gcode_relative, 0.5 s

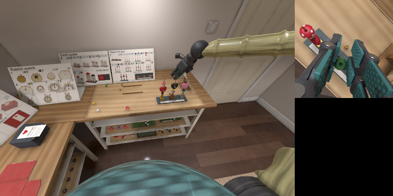R 735 -281 242, 41 23 -88, 50 -87 1, 19. Base. Head -7 45. Camera 131 -11 651, 70 -9 -71, -12 -99 0

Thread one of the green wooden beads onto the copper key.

G91 G1 X0.3 Y0.7 Z-19.8 A0.0 B0.0 C0.0 S13.6
